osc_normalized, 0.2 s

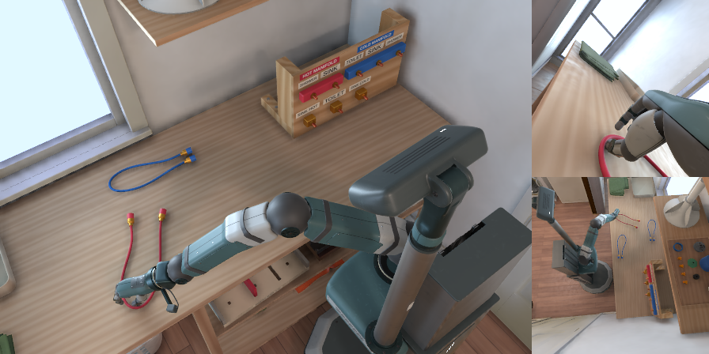R 447 650 21, 20 32 -93, 49 79 37, 10, tips 15 29 124, 16 65 125, 6 44 74. Base. Camera -252 579 1273, 53 -31 -79, -57 -82 -5

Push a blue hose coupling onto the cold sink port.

[-0.236, -0.133, -0.001, -0.023, 0.017, 0.053, 0.71, 0.000, 0.000, 0.000, 0.000, 0.000, 0.000, 0.000, 0.000, 0.000, 0.000, 0.000, 0.000]
